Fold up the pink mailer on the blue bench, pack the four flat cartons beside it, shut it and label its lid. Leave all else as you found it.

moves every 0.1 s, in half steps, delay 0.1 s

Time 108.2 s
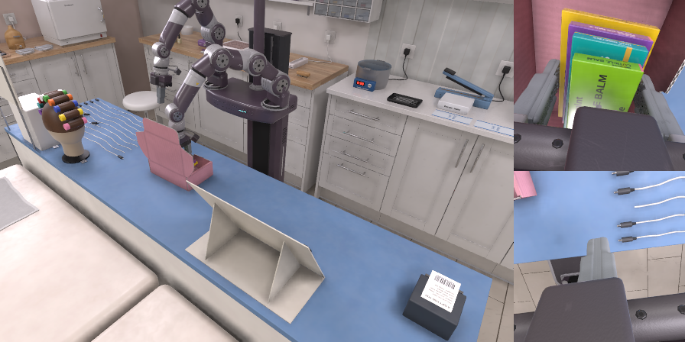C535 R389661618487598483419500559000e436559662 L423709558501600500558500582078e464601582

R481480459491498504500 L503542500
R481480459492500506500 L503526500
R484480462492500506500 L502514499
R491486474 L503506500
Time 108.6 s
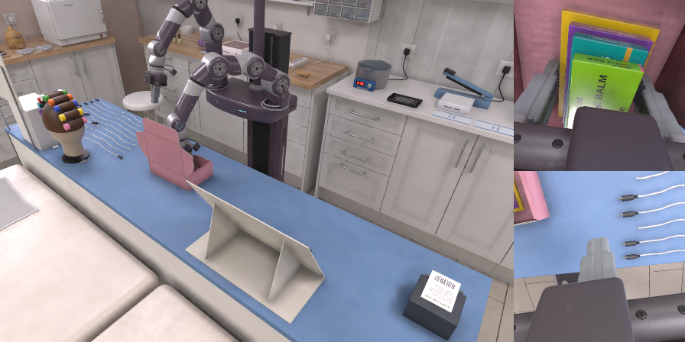C535 R385657610484596478419500558000e435559661 L423716558500600500558500582078e462605581

hold
hold
hold
hold
R503496500
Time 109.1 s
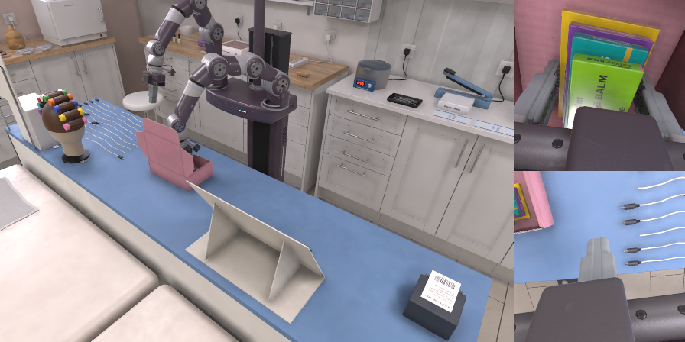C535 R384656608484596476419500558000e434559660 L423716557500600499558500582078e462606581

hold
hold
R503498500
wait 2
R503498500 L503496500500500500511
R504496499 L503486500
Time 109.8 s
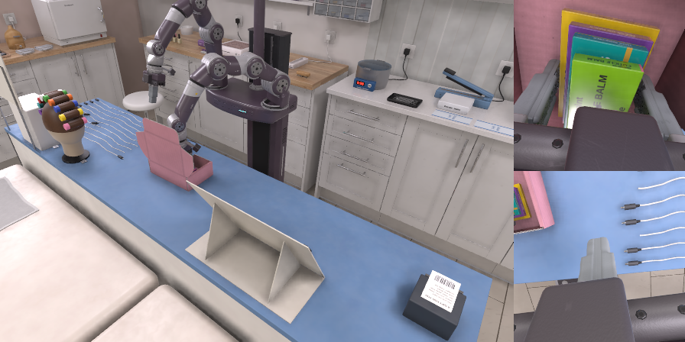C535 R385656608484596476418500558000e434559660 L423716557500600499558500582078e462606581

R511488489 L502440499
R521480479 L506394498501500502500
R527476472498500501500 L521374489502502506500
R527474472 L544386479503502510500
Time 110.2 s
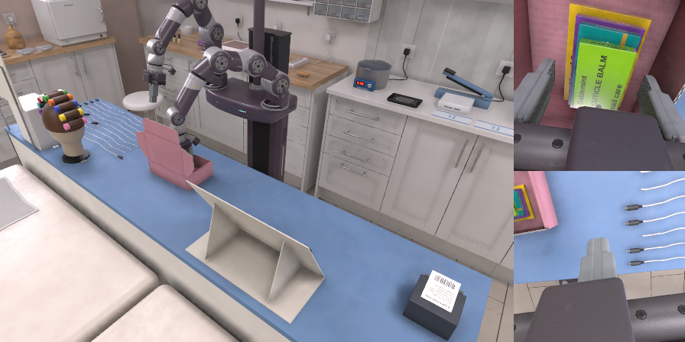C535 R386654605484596476419500558000e436559660 L423705557500600500558501582089e465597582

R529476468 L576416462502502519500
R530478464500498500500 L604450448501504527500
R533482457 L617466439501504532500
R536486455 L617470433501504534500
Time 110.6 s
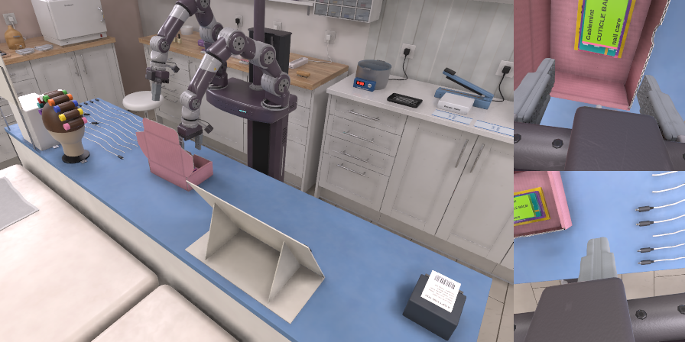C535 R393649598483596476418500557000e438558658 L440687549483599501559509580089e488578579

R540488450 L611472425501504537500
R542490446 L600474416500504540500
R545492440 L550478401500504533500
R547496434 L498482388500504523500
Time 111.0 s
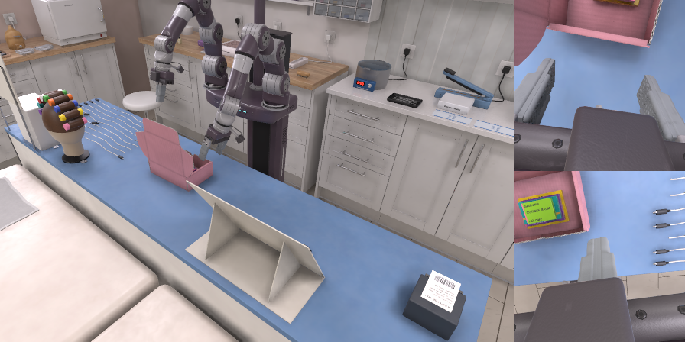C535 R401647587483596476418500558000e439559653 L461681532456590503556524579089e506578571

R548498431498500501500 L445488399500504513500
R548498431 L413492426502502509500
R544496429 L396496489508504514500
R537494429 L392496547513508523500
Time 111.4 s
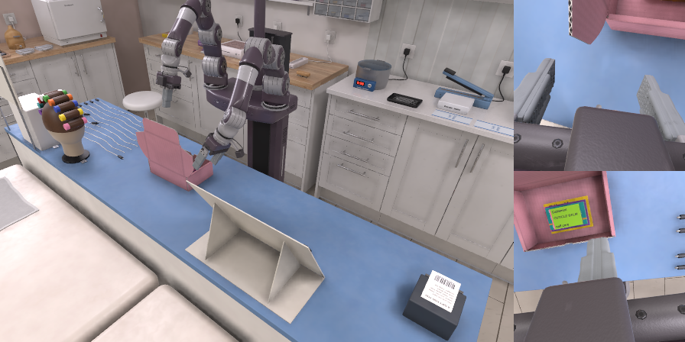C535 R411646571482596477418499558000e441562644 L449679514448585506555528578089e500589561

R526496425 L398496571515510526500
R516496425 L413496567515508523500
R505500451 L446498541509506516500
R501500482
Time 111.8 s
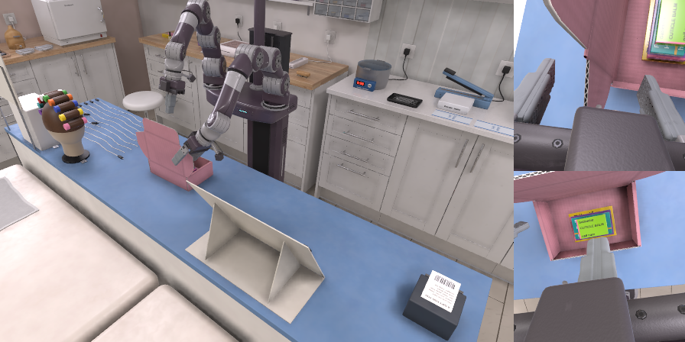C535 R416646556482596477418499558000e441568633 L430679525436574518555528578089e494592562

L496498508
hold
hold
hold
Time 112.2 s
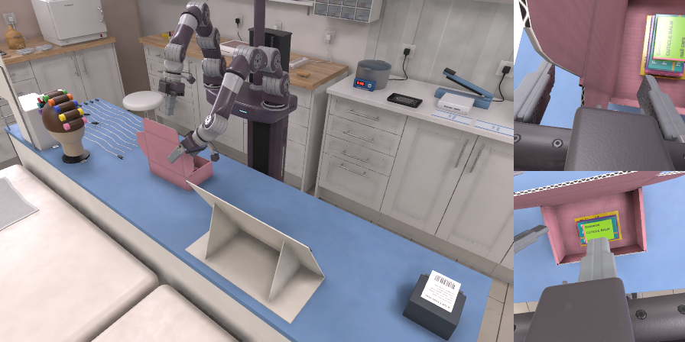C535 R416646555483595476418500558000e441568633 L429679526435573519555529578089e494592562

R497500500 L498500504
R496498501 L498498504
L498498504
hold
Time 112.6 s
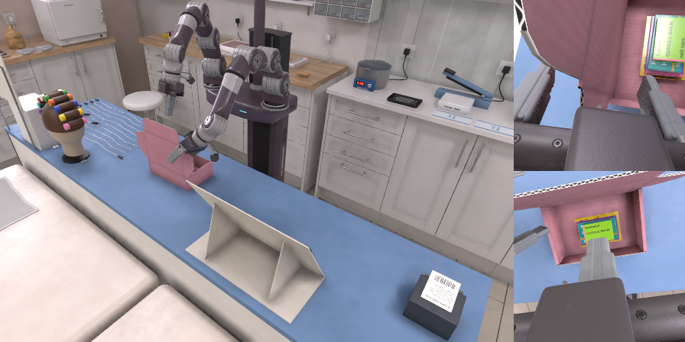C535 R415646555483595476418500558000e440568633 L429679526435573519555529578089e493592562

hold
hold
R498498501502500499500 L503498508500500500460
L507500515500500500460
R498500501 L515504526500500500460
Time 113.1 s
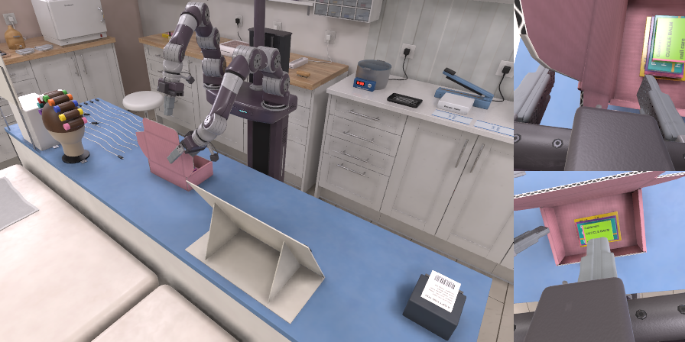C535 R415646555483596476418500558000e440568632 L429679527435573519555529578067e494592562

L524508535500500500460
R498508501 L518506527500500500460
R497516500 L507502512502500499460
R496520498 L501500504502500499476
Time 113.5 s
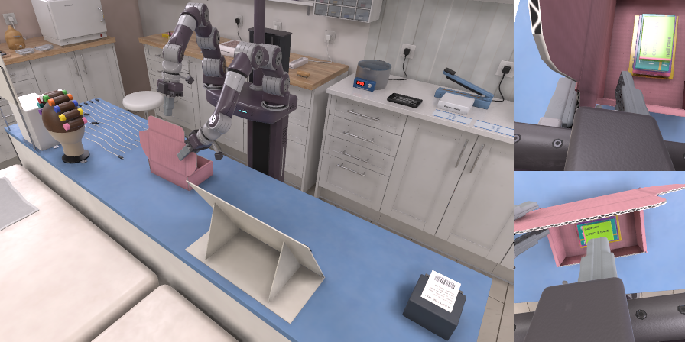C535 R415647555483596476418500558000e440568632 L432680532434573519555529578024e495590564

R498516497
R501514502
R504516509
R509520516
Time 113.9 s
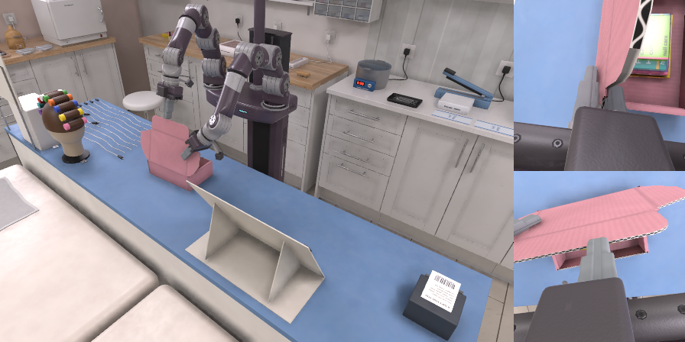C535 R414649554483596476418500558000e439569631 L433681532435574519555528579007e495590564

R514526522 L498494501498502501500
R519534528
R520542530
R520554530
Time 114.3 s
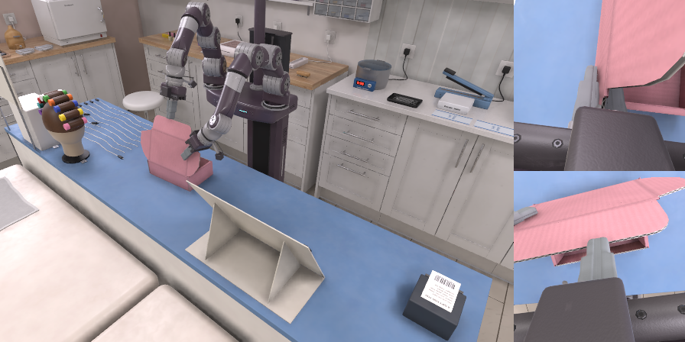C535 R417651558482595475418500558000e441568633 L433681532435573519555528578007e495591564

R517564525
R510564513
R504560502
R497556492
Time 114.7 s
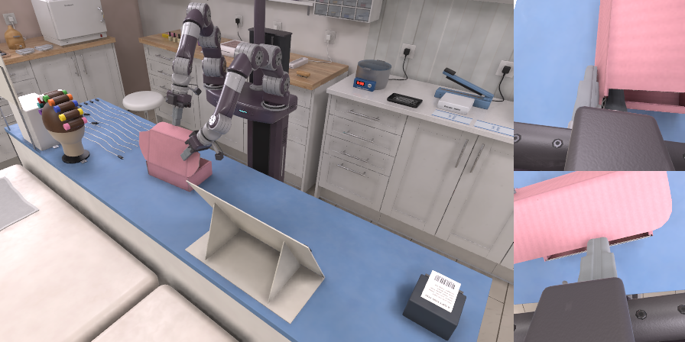C535 R420662562483596477418499558000e442569633 L433681532435574519555528579007e495590564

R491550484
R486542478
R481532475
R481522475
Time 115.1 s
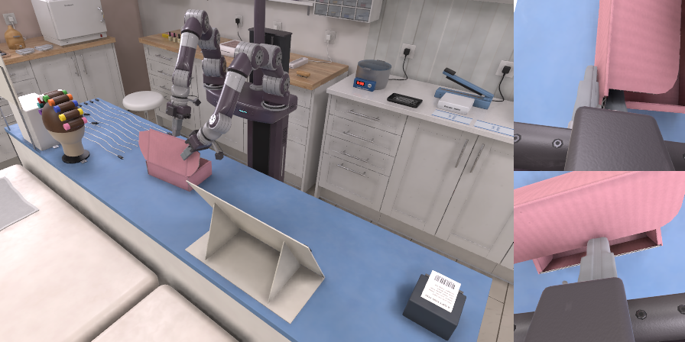C535 R418674559483596477418499558000e439576624 L433681532435574519555528579007e495590564

R485516481
R502506506
R521496531
R533488550
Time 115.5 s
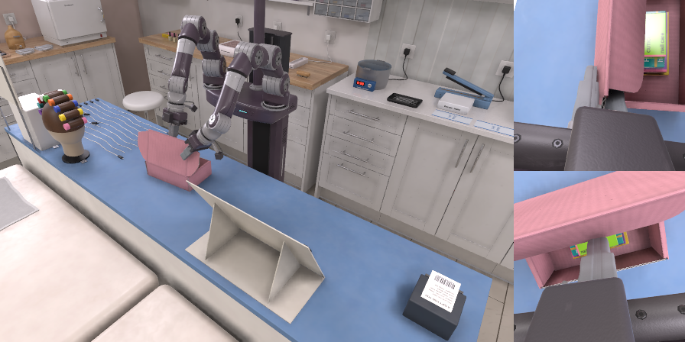C535 R416677557483596477418500558000e439577624 L432681532435574519555528579007e495590564

R537486555
R524490537
hold
R501500504
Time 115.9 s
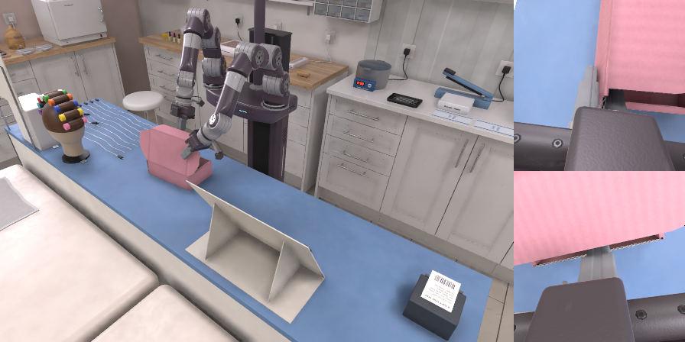C535 R422675565483596476418500558000e442573629 L433681532435573520555528578007e495590564

hold
hold
R502498503
R502498503
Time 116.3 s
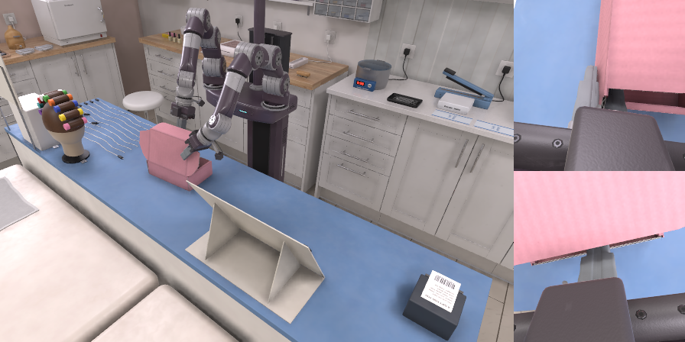C535 R422675565483596476418500558000e442573629 L432681532435573520555528578007e495590564

R505498504 L502496503
hold
hold
L501498502
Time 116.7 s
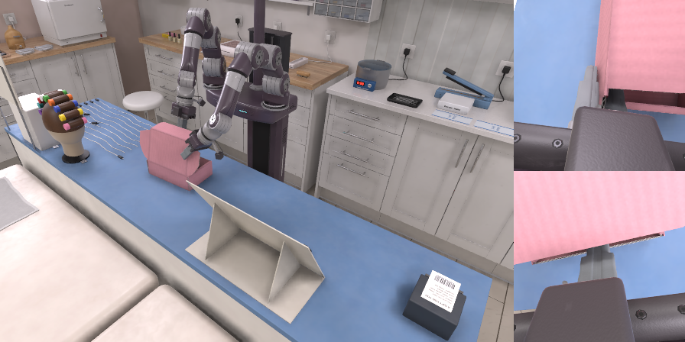C535 R423675565483596477418500558000e442572629 L433680532435573520555528578007e495590564

hold
R483496513497488502540 L498496494498498501540
R450494536493464508540 L493494480496490501540
R426494551493446510540 L488492474496488501539
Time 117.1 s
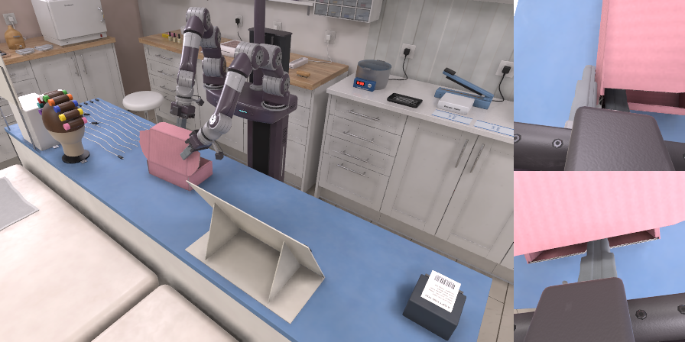C535 R418674568484595473412499548027e440571632 L432680530434573517553529580042e495590564

R426494554493446510523 L487492480
R432494547493452510500 L490494487
R439494539494454512500 L491494494
R441498535493452513500 L490494503
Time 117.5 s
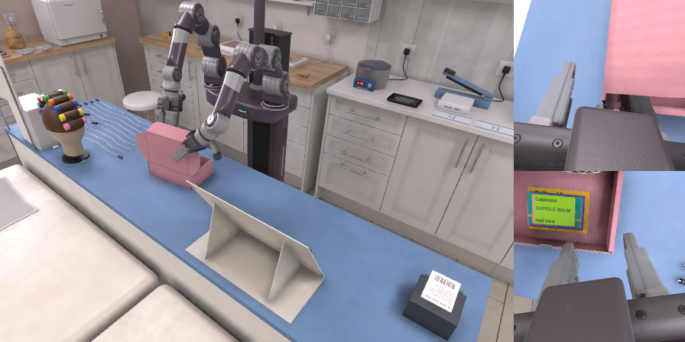C535 R405674577488592464402494518050e433568638 L430679527434573515551530581050e495591563

R442500529493448513500 L489496509
R441504525493442513500 L485496514
R439506519491438514500 L483496513
R437506516489434516500 L489496509
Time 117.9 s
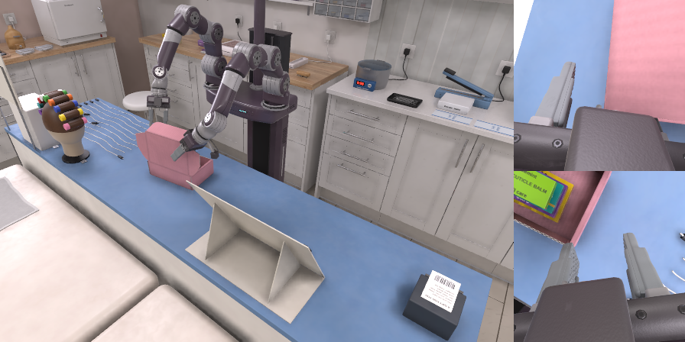C535 R393674582496589455403485480050e428573646 L427679529433573515551530581050e493591564

R437506510489434516500
R435506494489434516500
R432508474489436516500
R434508440491444514500
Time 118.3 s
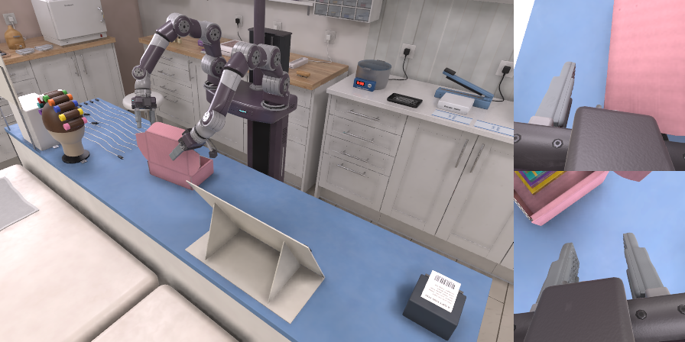C535 R379675582509586449425473440050e417581647 L426678529433573514550530581050e493590565

R440508408493456510500
R453502390494468509500
R468494386495478506500
R486490423496490505500
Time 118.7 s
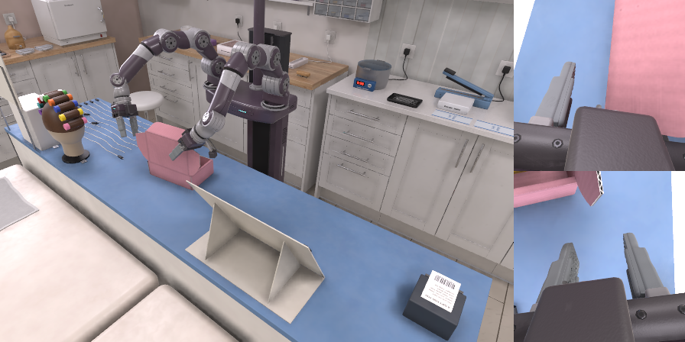C535 R366677561520585451450466421050e402599632 L426679529433573514550530581050e493590565

R499494468
hold
hold
hold
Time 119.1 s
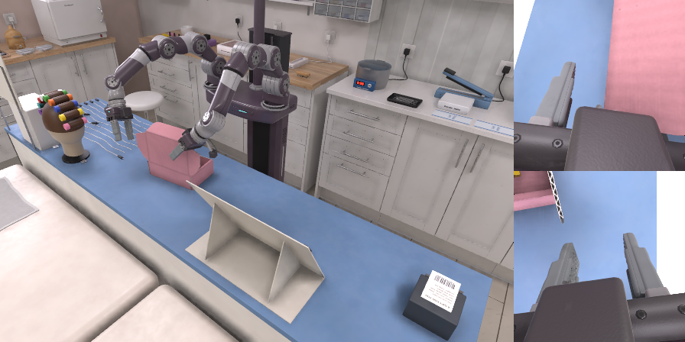C535 R366676557519585450451464421050e402601629 L426678529433573514551530581050e493590565

hold
R502498499 L500500500
R502498496 L502500499
hold
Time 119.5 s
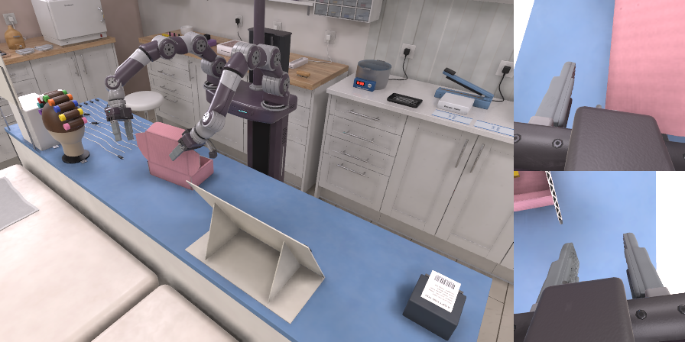C535 R366676556519585450451464421050e402601629 L426679529433573515551530581050e493590565

hold
hold
L509502518500500500460
L517506532502498499460
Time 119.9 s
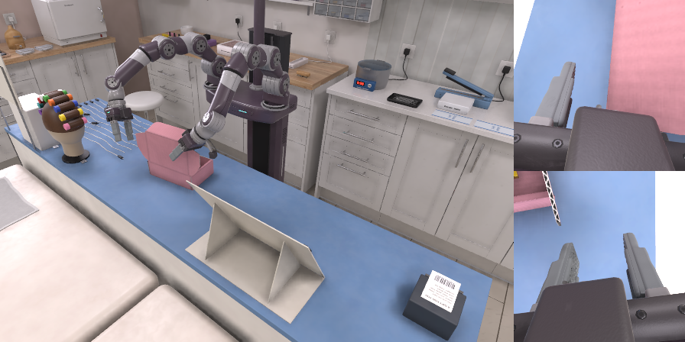C535 R366676556519585450451464421050e402601629 L426679529433573515551530581046e493591564

L517506529502498499470
R506498501 L512502519
R526498491 L506502511
R546498485
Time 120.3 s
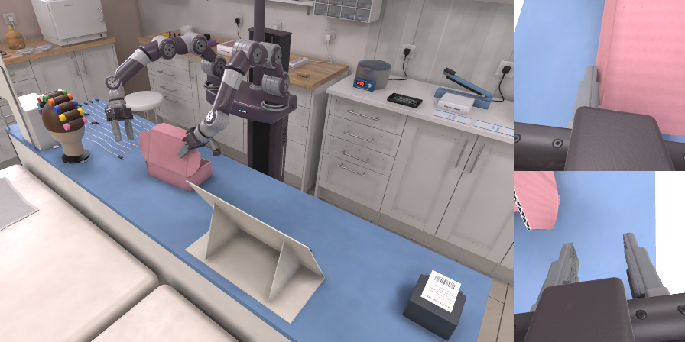C535 R368676555519585450451464421050e403601629 L429680534434574515550529582007e494588567

R550502507502500499500 L502500503
R546510533503500498500
R544514544505500496500
R548514539505500496500 L500498500498500501500
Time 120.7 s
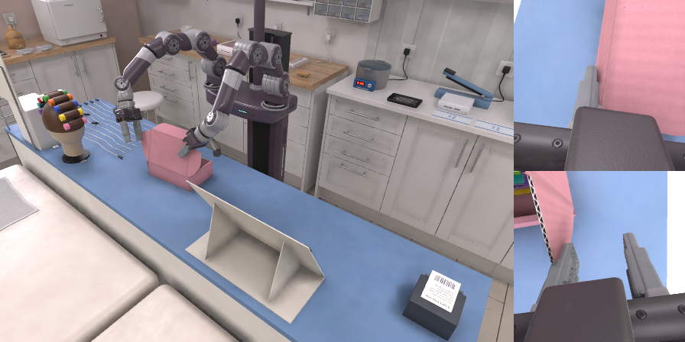C535 R376678558519585451450465421049e407597630 L429680534434574515551528581007e494588567

R553514523506500495500
R552510506506498495500
R550504487505498496500
R548498474
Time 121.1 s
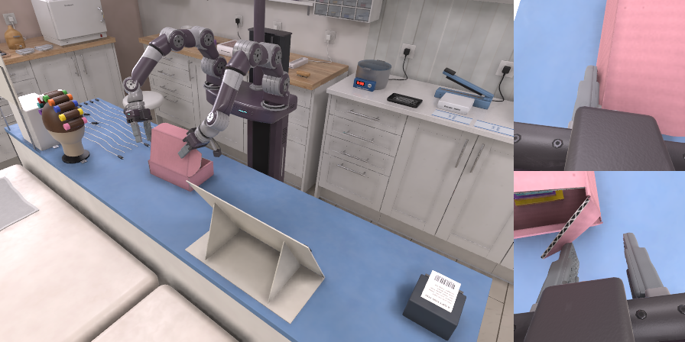C535 R386680561521586454450470419050e411593632 L430680534434573516551528581007e494589566

R542494466498498494500
R536492465494496489500
R532496473490492480500
R528498481486490475500
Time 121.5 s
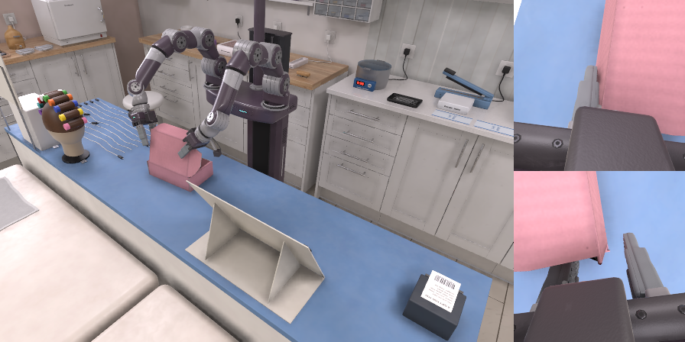C535 R394680555527584454450471418050e414594629 L430680534434574515550528582007e494589567

R523500487485490477500
R519498488487490480500
R516498491489490483500
R510500497 L500498503
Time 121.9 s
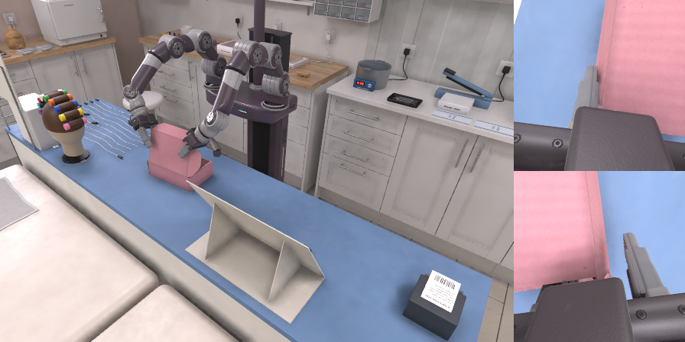C535 R398680552543575449452471417050e411599627 L429680534434574515550529582007e494589567

R506500501496498495500
hold
Re491482489
Re494484489
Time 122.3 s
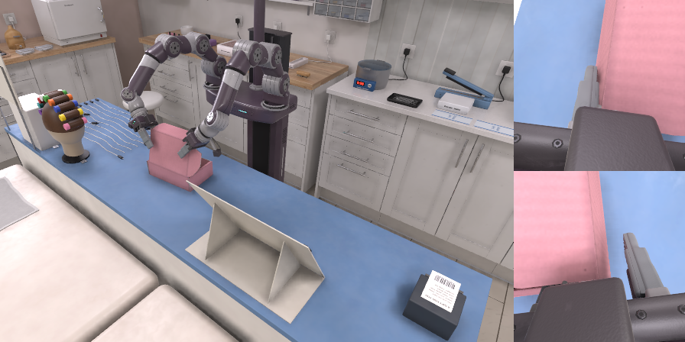C535 R399680551547572449453471417050e408598624 L429680534434574515550529582007e494588567

hold
R501498502500500500460 L500498503498500501540
R501498502500500500460 L500498503498500501540
R501498502500500500463 L501498502498500501540
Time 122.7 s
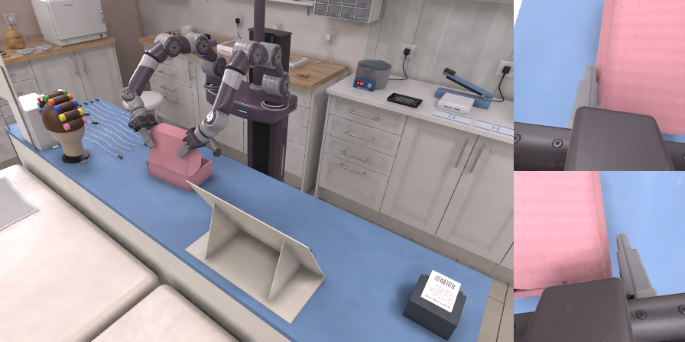C535 R399680551547572449453471417023e408598624 L429680534434574515550529582023e494588567

R501500502 L500498500498500501511
L511498494498498497500
L559502465486490478500
L607502433474484459500
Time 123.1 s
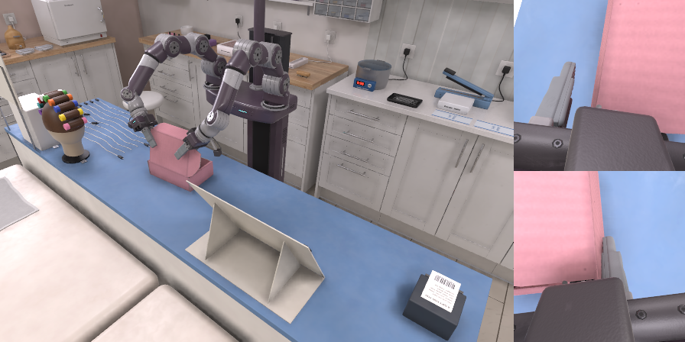C535 R399680551547572449454471416009e408598624 L434681531438578510550529582050e495587568

L623498421479488469500
L606496424491494484500
L563492427
L515484431
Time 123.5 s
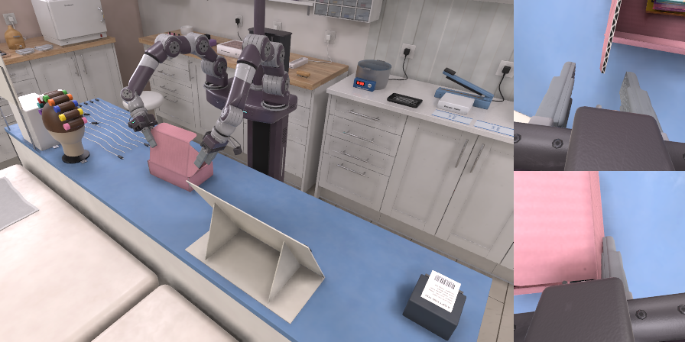C535 R399680551547572449453471416009e408598624 L453680518449586499549530582050e502584566

L477478440
L456478456
L448486492
L452496526498500501500
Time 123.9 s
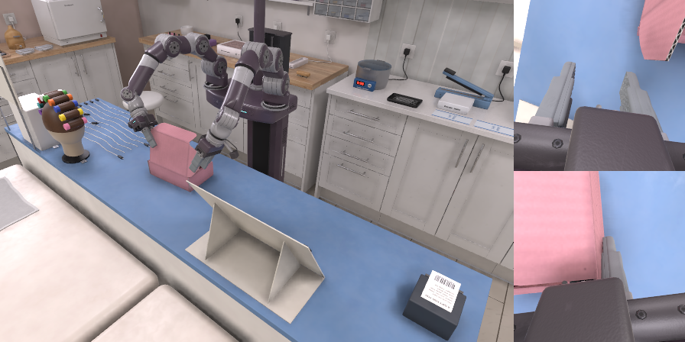C535 R399680551547572449453471416009e408598624 L448677506450587500550529582050e501588560

L480506550
L511514557
L523516560
L517518562
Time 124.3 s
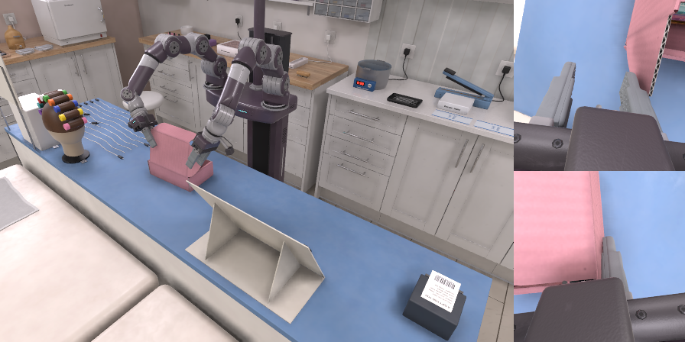C535 R399680551548572449454471416009e408598624 L446679517449586499549530582049e499585566

L499514561
L483512556
L466506544
L457500533
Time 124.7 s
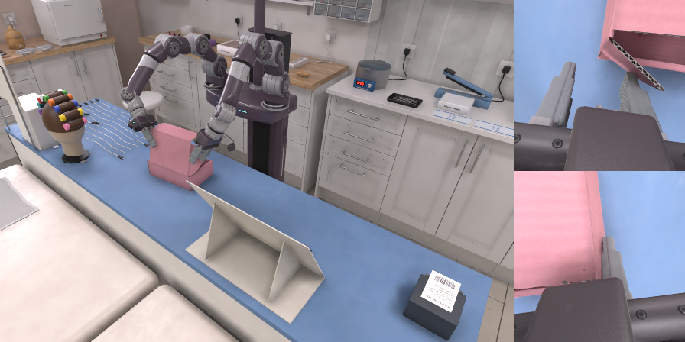C535 R399680551548572450454472416009e407598624 L444682527450586499550530581049e499583570

L451494522504502505500
L454492515506504511500
L470494507
hold
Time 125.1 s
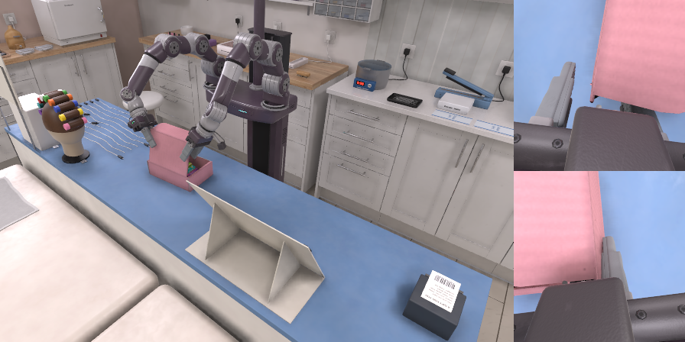C535 R398680551547572449453471416009e407598624 L435681531447585502550530581050e494584571

hold
hold
L501498502501500502460
L500498503501500502460
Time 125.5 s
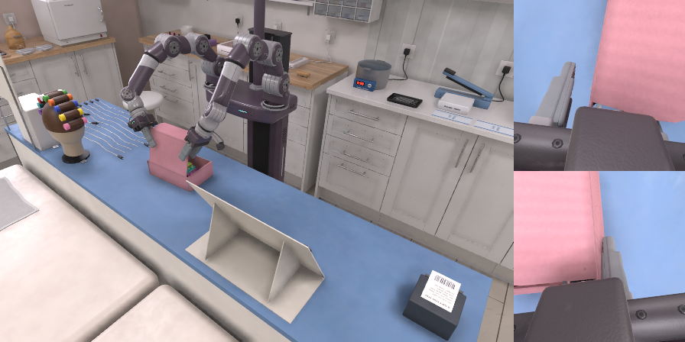C535 R399680551547572449453471416009e408598624 L435681531446584502550530581046e494584571

L498498501500500500460
L500498500500498500491
L501500502500498500495
hold
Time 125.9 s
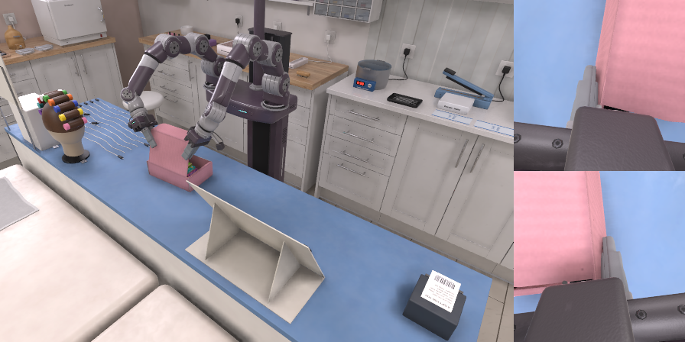C535 R399680551547572449453471416009e408598624 L434681531446584503550529582009e494584571

L501500502498500501500
hold
hold
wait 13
R501498502500502500540 L501498502498500501540
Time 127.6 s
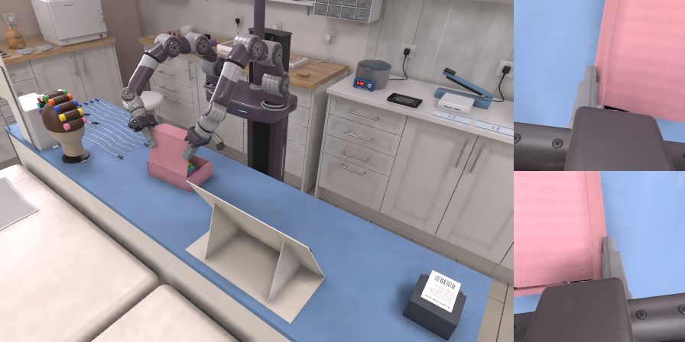C535 R399680551547572449454471416009e408598624 L435681531446584503550529582008e494584571

R501498502500502500540 L501498502498500501540
R502498503500500500531 L500498500498498501540
L498498501498498501527
hold
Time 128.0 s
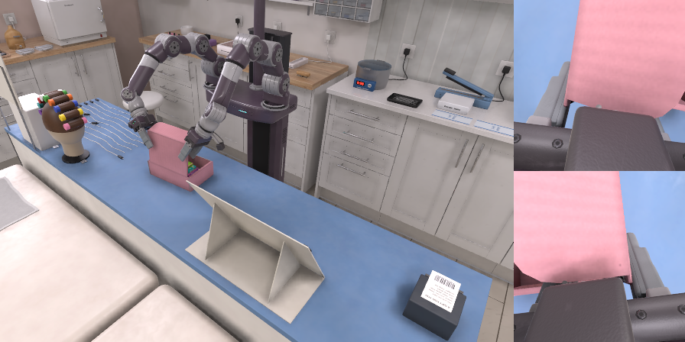C535 R399680551547572449453471417051e408598624 L434681531446584502549530582076e494584571

L501498502
hold
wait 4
R501498502500500500497
R501498502500500500509
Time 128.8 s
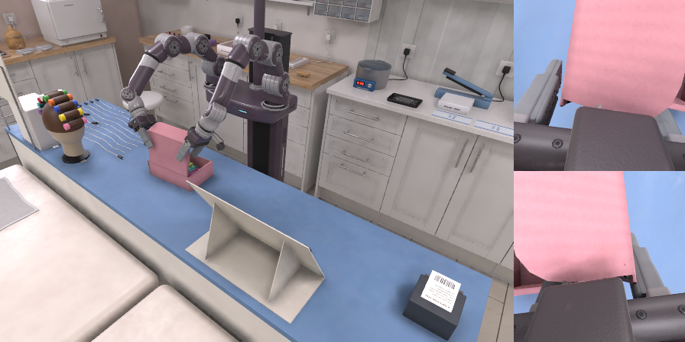C535 R399680551547572449453471416048e408598624 L434681531446584502549530582076e494584571

hold
R482496503506506511500 L506496491498500497500
R449494506517516532500 L515492471495498494500
R422484520522520541500 L536492458494496492500
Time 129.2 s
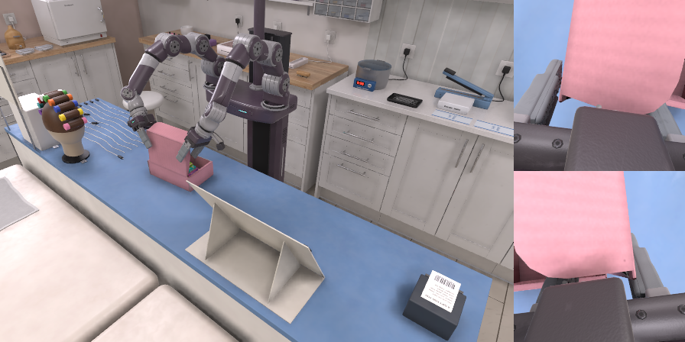C535 R396680552541576450452471417050e408597624 L435681529447585501550530581075e494584571

R412472537518516534500 L562496455
R431444535513512527500 L580498459500498497500
R476406511513510527500 L589502468502500496500
R517382482513510530500 L582514498513500490500
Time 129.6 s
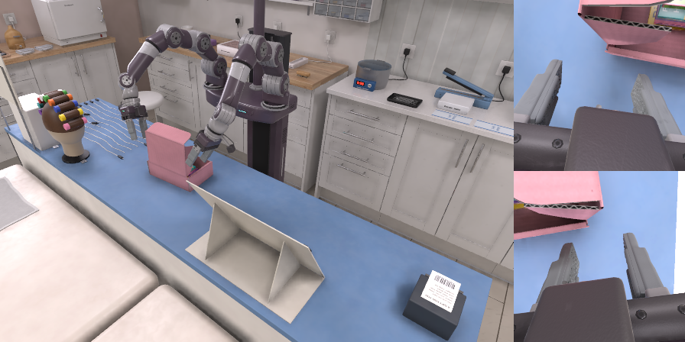C535 R381669557515589458450470419050e412585629 L450680520450587499550529582075e501584567

R548384464514510532500 L567530545528500484500
R569416452513510530500 L537544575534500479500
R589456442511510524500 L502550582530500480500
R603488434510508520500 L469554571520500487500
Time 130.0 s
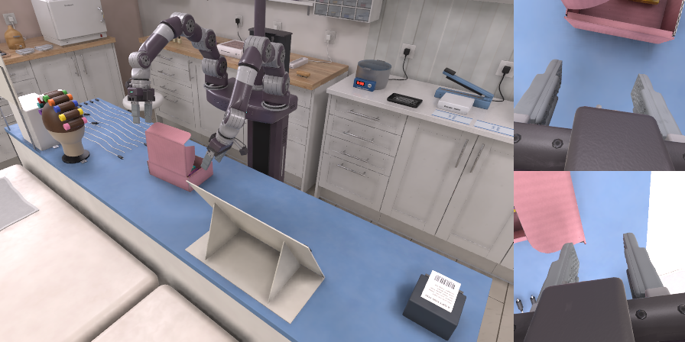C535 R395651547493594466450467420050e427577627 L458688531461590517551506586075e501586565

R612500432509506518500 L444552555511500494500
R588502448504504515500 L448538537
R546500475500502507500 L472518519
R512498499
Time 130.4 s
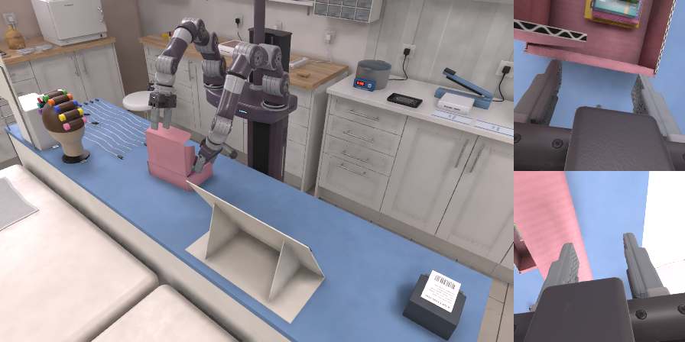C535 R412652536482594471451466420050e438581619 L449697539464591522552500586075e493591565

L498496504
hold
R500500503500500500500
hold
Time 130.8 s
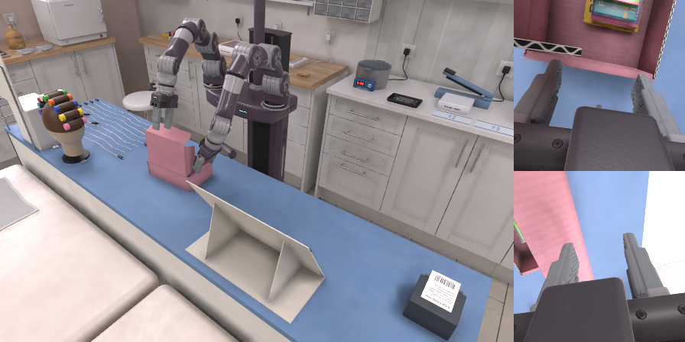C535 R412652536482594470451466420050e438581619 L449696539463591521552501586075e494591565

hold
hold
R510520523500502500500 L500504503499502498500
R519540538502502499500 L501512504499504498500
